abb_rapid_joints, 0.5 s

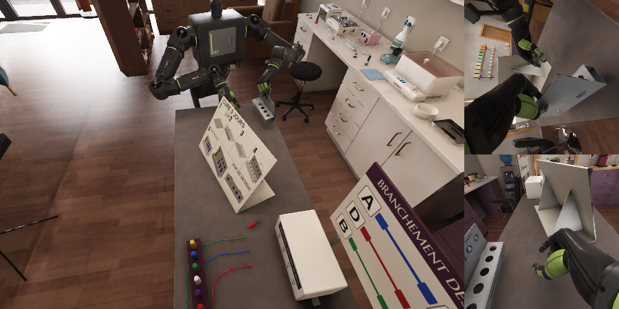R joints 55 43 -71 132 18 -85 124, 463 -71 114, 33 54 -78, 86 -51 1, 16, tips 15 25 125, 15 69 126, 6 43 74, -10 40 66, -21 39 59. L joints 56 44 -51 120 66 -65 -39, 480 88 153, 57 -2 -82, 3 100 0, 0, tips 15 -39 124, 17 -51 125, 6 -45 63, -10 -43 56, -22 -41 51. Torso joints 441. Base. Camera 1294 -503 842, -58 28 -76, 43 90 0
T_ROB_R: MoveAbsJ [55.2,42.8,-71.3,132.4,17.6,-85.0,124.1], vmax, fine, tool0;
T_ROB_R: g_MoveTo 16.4;
T_ROB_R: Set_thumb [15.0,24.7,124.7];
T_ROB_R: Set_index [15.2,68.8,125.8];
T_ROB_R: Set_middle [6.1,43.4,74.3];
T_ROB_R: Set_ring [-9.7,40.2,66.3];
T_ROB_R: Set_little [-21.4,39.4,59.2];
T_ROB_L: MoveAbsJ [56.1,43.6,-51.3,119.6,66.4,-64.9,-39.3], vmax, fine, tool0;
T_ROB_L: g_MoveTo 0.0;
T_ROB_L: Set_thumb [14.8,-38.6,124.1];
T_ROB_L: Set_index [16.9,-50.7,125.4];
T_ROB_L: Set_middle [6.4,-45.5,62.7];
T_ROB_L: Set_ring [-10.0,-42.9,55.7];
T_ROB_L: Set_little [-21.9,-41.3,51.1];
Set_torso [441.1];
Set_base [0.0,0.0,0.0];

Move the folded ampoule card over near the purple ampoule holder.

T_ROB_R: MoveAbsJ [55.1,42.8,-71.3,132.3,17.6,-85.0,124.1], vmax, fine, tool0;
T_ROB_R: g_MoveTo 16.3;
T_ROB_R: Set_thumb [14.8,24.8,124.7];
T_ROB_R: Set_index [15.1,68.8,125.8];
T_ROB_R: Set_middle [6.0,43.6,74.8];
T_ROB_R: Set_ring [-9.7,40.3,66.5];
T_ROB_R: Set_little [-21.2,39.4,59.1];
T_ROB_L: MoveAbsJ [56.2,43.6,-51.3,119.6,66.3,-64.9,-39.3], vmax, fine, tool0;
T_ROB_L: Set_thumb [16.0,-46.8,121.5];
T_ROB_L: Set_index [18.4,-41.2,121.8];
T_ROB_L: Set_middle [6.4,-45.5,62.6];
T_ROB_L: Set_ring [-10.1,-43.2,55.6];
T_ROB_L: Set_little [-21.5,-41.3,51.0];
Set_base [-54.2,-100.5,3.1];
